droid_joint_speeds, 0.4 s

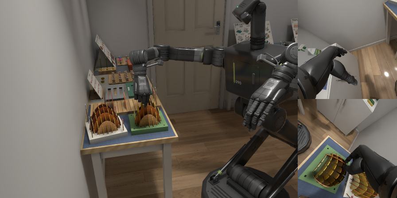R joints 104 45 -85 86 102 -79 -31, 546 -204 139, -4 -26 -97, 30 92 -26, 1, tips 15 35 125, 16 56 127, 7 44 64, -10 43 56, -22 42 51. L joints 107 81 -65 134 85 -91 53, 384 301 230, 0 0 -100, -100 0 0, 96, tips 15 12 123, 21 -106 124, 4 -106 125, -13 -107 122, -28 -104 102. Torso joints 192. Base. Camera 1027 755 629, -43 -81 -40, -87 49 -5

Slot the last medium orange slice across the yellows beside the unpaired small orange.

[0.27, 0.12, 0.01, 0.00, 0.06, -0.12, 0.26, 0.96, 0.000, 0.006, 0.001, 0.003, -0.014, -0.001, -0.002, 0.001, 0.016, 0.000, 0.001, 0.011, 0.000, -0.003, 0.011, 0.00, 0.00, 0.00, 0.00, 0.00, 0.00, 0.00, 0.00, 0.000, 0.000, 0.000, 0.000, 0.000, 0.000, 0.000, 0.000, 0.000, 0.000, 0.000, 0.000, 0.000, 0.000, 0.000, 0.000, 0.000, 0.000, 0.000]
